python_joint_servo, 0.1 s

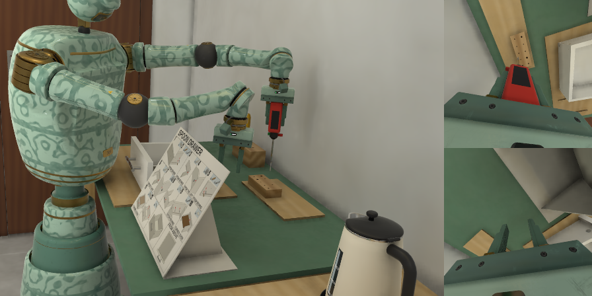R joints 81 1 -59 49 106 -130 -14, 591 -58 182, -5 -1 -100, -98 -20 5, 41. L joints 104 21 -98 39 -119 112 -100, 645 273 258, 0 1 -100, -99 -16 0, 42. Torso joints 342. Base. Camera 981 -1380 644, -29 91 -28, 95 32 7
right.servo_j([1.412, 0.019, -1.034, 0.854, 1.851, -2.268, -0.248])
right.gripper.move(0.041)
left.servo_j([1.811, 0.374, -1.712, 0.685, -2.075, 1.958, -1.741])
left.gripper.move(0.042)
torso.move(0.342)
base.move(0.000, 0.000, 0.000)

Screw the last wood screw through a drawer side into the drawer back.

right.servo_j([1.412, 0.020, -1.036, 0.861, 1.854, -2.270, -0.240])
left.servo_j([1.813, 0.382, -1.711, 0.698, -2.076, 1.959, -1.736])
left.gripper.move(0.032)
base.move(-0.001, 0.001, 0.004)
